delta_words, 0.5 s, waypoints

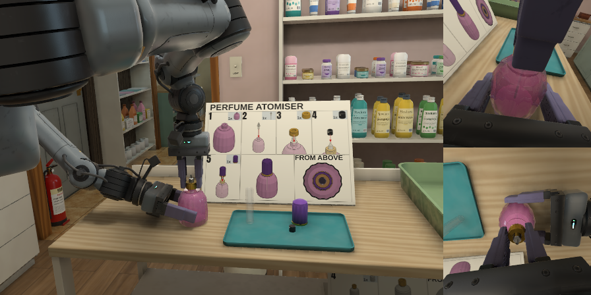R -86 315 915, 0 100 0, -100 0 7, 28. L -82 386 914, 94 31 -12, -12 0 -99, 75. Base. Camera 420, -1 24 97, 100 4 0

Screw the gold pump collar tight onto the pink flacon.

R right 0 ccw 7 open 10 L right 0 tipaway 0 close 10 B500500500
